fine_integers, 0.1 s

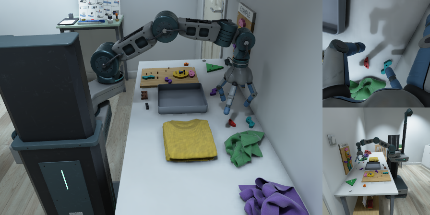R 118 -629 77, 0 1 -100, -52 -85 -1, 75, tips 0 -47 157, 124 0 138, 0 47 157, -124 0 138. Base. Camera -801 -298 644, 84 -2 -54, -4 -100 -3
11835,-62856,7679,-30175,8490,-4,7461,0,-4695,15723,12379,0,13783,0,4665,15743,-12425,0,13792,0,0,0

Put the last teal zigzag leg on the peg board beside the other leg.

9664,-63958,6030,-30139,8896,-6,7448,0,-4671,15715,12385,0,13775,0,4658,15731,-12437,0,13750,0,0,5
